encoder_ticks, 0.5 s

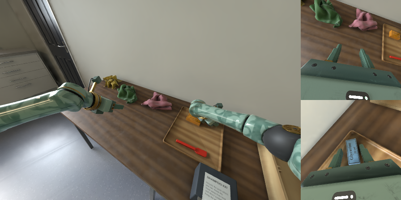R joints 90 20 -101 58 76 -107 -30, 688 -313 23, 30 -68 -67, -92 -39 -1, 52. L joints 84 67 -68 128 74 -72 -114, 563 238 187, 69 -25 -68, -33 -94 0, 56. Torso joints 218. Base. Head 8 37. Camera 207 13 505, 79 12 -60, 15 -99 0
3076,2277,904,2709,2909,830,1705,52,2998,2814,1272,3503,2885,1230,748,56,218,0,0,2048,2144,2465

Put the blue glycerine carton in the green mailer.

3077,2277,906,2708,2910,833,1700,27,2998,2814,1272,3503,2885,1231,748,56,218,0,0,2048,2144,2465
